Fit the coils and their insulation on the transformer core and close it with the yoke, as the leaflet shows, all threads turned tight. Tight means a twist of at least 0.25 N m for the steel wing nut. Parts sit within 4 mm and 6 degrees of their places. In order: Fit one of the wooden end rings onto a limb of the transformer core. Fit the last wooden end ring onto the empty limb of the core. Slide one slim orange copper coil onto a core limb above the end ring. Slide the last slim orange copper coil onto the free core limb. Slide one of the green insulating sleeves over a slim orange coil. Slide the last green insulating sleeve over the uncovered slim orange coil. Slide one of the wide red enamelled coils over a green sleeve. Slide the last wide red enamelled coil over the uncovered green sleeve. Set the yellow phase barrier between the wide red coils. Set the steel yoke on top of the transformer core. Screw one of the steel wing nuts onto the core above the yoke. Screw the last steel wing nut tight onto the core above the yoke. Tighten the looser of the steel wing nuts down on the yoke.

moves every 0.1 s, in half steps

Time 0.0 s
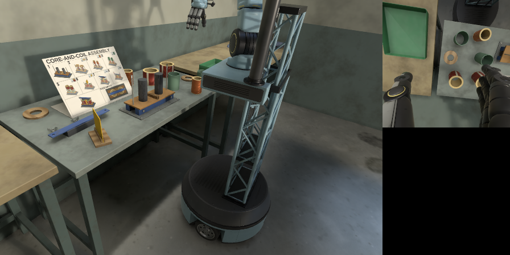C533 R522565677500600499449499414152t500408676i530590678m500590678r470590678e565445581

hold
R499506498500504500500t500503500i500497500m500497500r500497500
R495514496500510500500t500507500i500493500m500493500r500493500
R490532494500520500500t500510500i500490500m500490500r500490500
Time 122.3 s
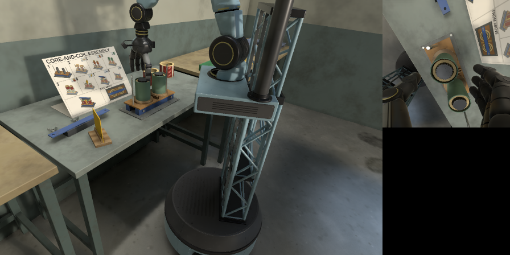C533 R447605542499600501451499587124t500426676i530572678m500573679r470572678e510444514

R510436563i500504500m500502500
R514452585t500498500
R517470604499498498500
R518482614
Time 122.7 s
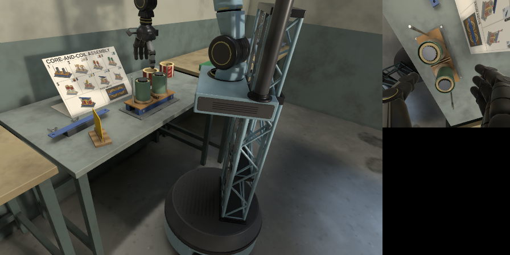C533 R450596561500600500450500587128t500423676i530574678m500574679r470574678e517442515

R517494617
R518500619e490516555
R518504619e490518559
R520506618
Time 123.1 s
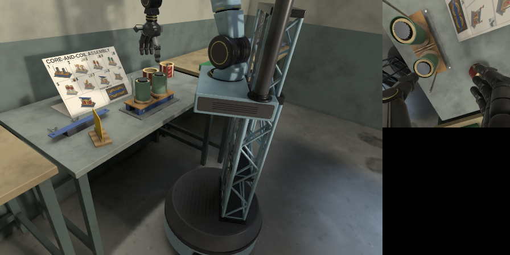C533 R454596587500600500450500587128t500423676i530574678m500574679r470574678e515445527

R519510616
R517512617
R518514619
R519516616503498501500
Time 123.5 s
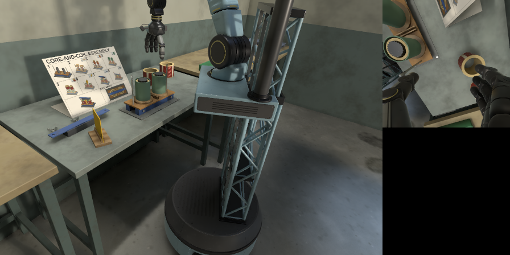C533 R458599612500600500450500587128t500423676i530574678m500574679r470574678e511451541

R518518614
R519520616
R517522617500500500500e497546578
R517524617
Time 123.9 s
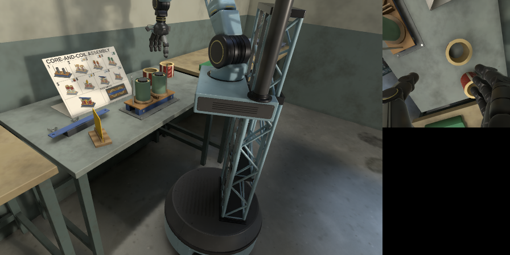C533 R462603633500600499450501586128t500423676i530574678m500574679r470574678e509460557

R518526614
R517530613
R517534613503498501500
R519538612
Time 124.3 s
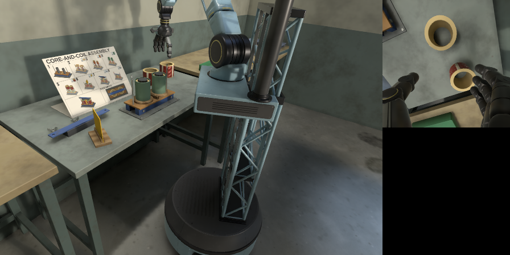C533 R467610661500600499449501586128t500423676i530574678m500574679r470574678e509473573

R515546605
R513552596
R511556578
R509552556
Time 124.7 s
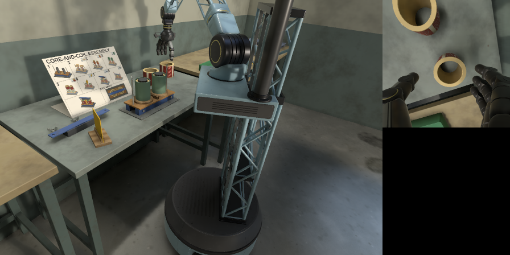C533 R470621679500600499449501586128t500423676i530574678m500574679r470574678e508489588

R505538531
R502522513
R499510503
R498504501
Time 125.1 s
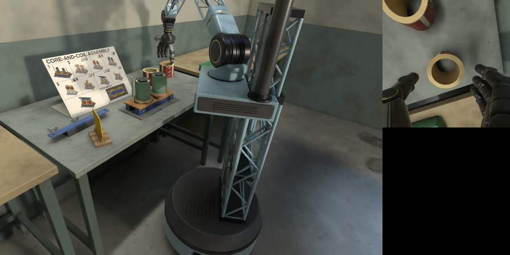C533 R470626682500600500449500586128t500423676i530574678m500574679r470574678e507494592

hold
hold
hold
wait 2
R502502499
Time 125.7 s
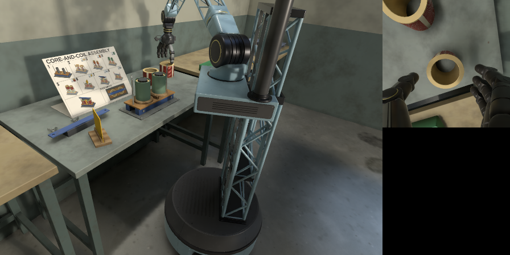C533 R470626683500600500449500586128t500423676i530574678m500574679r470574678e507494591

R502508499
R503518496
R501526497
R502536499
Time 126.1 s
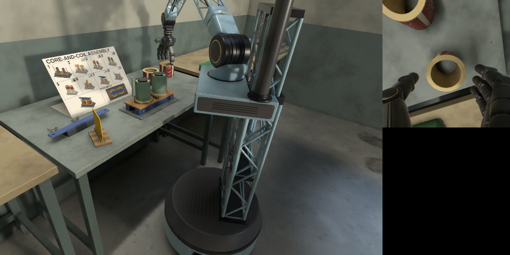C533 R470630682500600500449500586128t500423676i530574678m500574679r470574678e507495592

R502544499
R502546499
R500542500
R499536498e500520513
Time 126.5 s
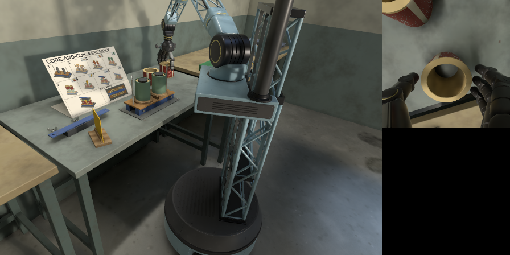C533 R471640682500600500449500586128t500423676i530574678m500574679r470574678e506501595

R499528498e501516511
R500516500e498510505
R500510500e497506504
Re499502503
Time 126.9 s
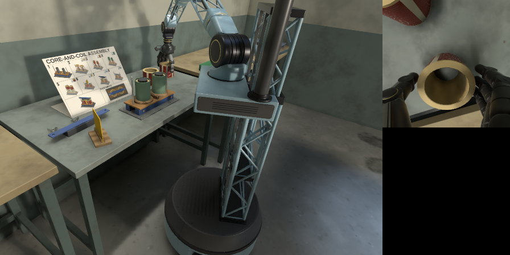C533 R470644682500600500449500586128t500423676i530574678m500574679r470574678e506503597

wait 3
Rt500505500i500497500m500498500r500497500
Rt500508500i500493500m500495500r500494500
Rt500511500i500490500m500491500r500491500
Rt500510500i500489500m500489500r500489500
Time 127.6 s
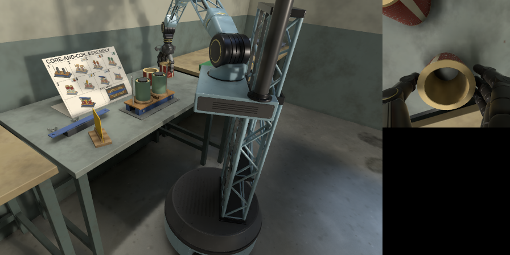C533 R470643682500600500449500586117t500429676i530568678m500570679r470569678e506503597

Rt500508500i500489500m500489500r500489500
Ri500489500m500490500r500489500
Rt500498501i500500501m500499500r500501500
Rt500507501i500498500m500495500r500499500
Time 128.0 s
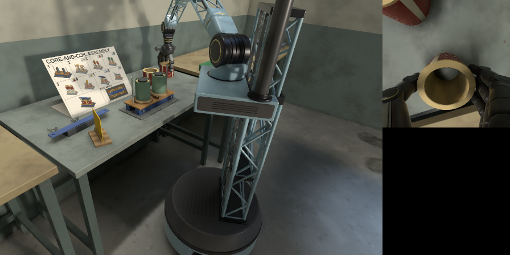C533 R470643682500600500449500586108t500433676i530558678m500564678r470558678e506503597

Rt500518501i500495500m500491500r500495500
Rt500520501i500491500m500489501r500492501
R500496500t500525499i500486500m500481500r500487500
R500488500m500480500
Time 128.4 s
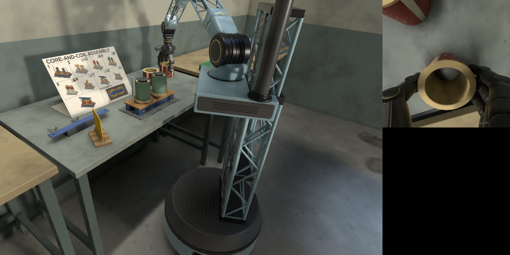C533 R471643682500600500449500586106t500436677i530557678m500565678r470557679e506503597

R500470496i500486499r500488499
R499444489i500487499
R499412476m500482500r500488499
R498380461
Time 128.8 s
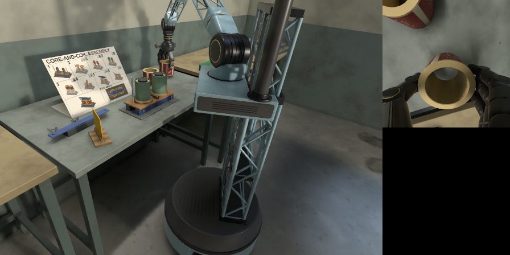C533 R470636680500600500449500586105t500435676i530556679m500564678r470556679e507496593

R499376440502500499500
R497384425
R498398409500502500500
R497406403
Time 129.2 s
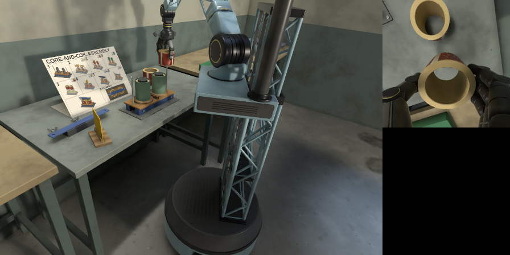C533 R470614665499600502449498586105t500436676i530556679m500564678r470556679e509476577

R498414395e522420417
R496422392500500500500
R497428389
R497430385
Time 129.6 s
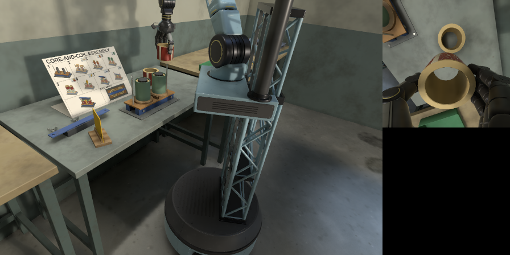C533 R469599643499600503450497586105t500436676i530556679m500564678r470556679e513459558

R496436383498500501500
R495442381501502502500
R497446380
R495448377
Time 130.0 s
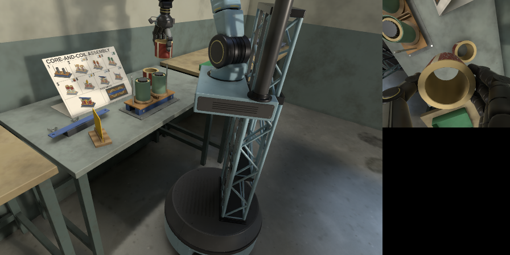C533 R468588618498600504451496587105t500436676i530556679m500564678r470556679e519447537

R496454378
R496460378498500501500
R497468376
R496478374
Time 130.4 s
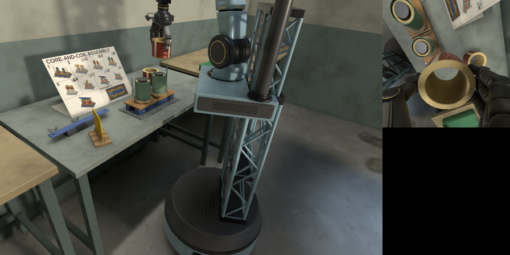C533 R467582592497600504451495587105t500436676i530556679m500564678r470556679e527440518

R496496383500500500500
R495516399
R497534423
R500544451498502501500
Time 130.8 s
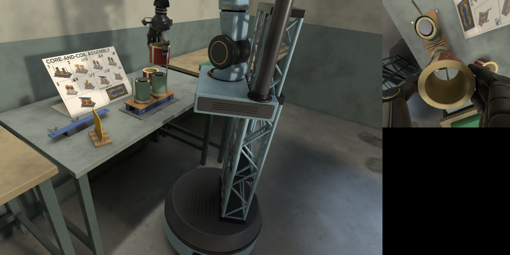C533 R466586570497600505451494587105t500435676i530556678m500564678r470556679e531438508

R501540475
R500524491
R499508498
R500498500
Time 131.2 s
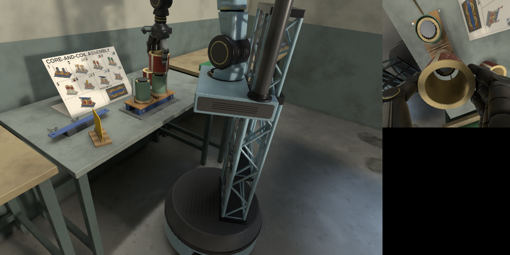C533 R466594567497600505452495587105t500435676i530556678m500564678r470556679e527439511

hold
hold
hold
R500492500
R500496500497500499500
